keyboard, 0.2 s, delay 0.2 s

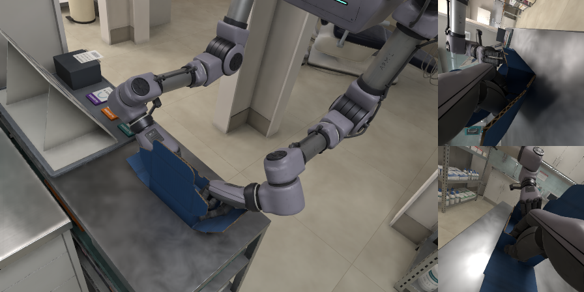R -29 669 604, 26 96 -5, 71 -23 -67, 0, tips 16 40 124, 21 53 125, 5 54 126, -12 43 55, -28 40 51. L 57 671 464, -56 78 -29, 64 18 -75, 0, tips 13 -41 123, 21 -53 125, 5 -52 125, -12 -43 56, -28 -40 51. Base. Camera 697, 10 68 73, 99 -15 0

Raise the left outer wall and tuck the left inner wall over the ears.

R> a1 f3 i1 l1 L> thumb 1 1 0
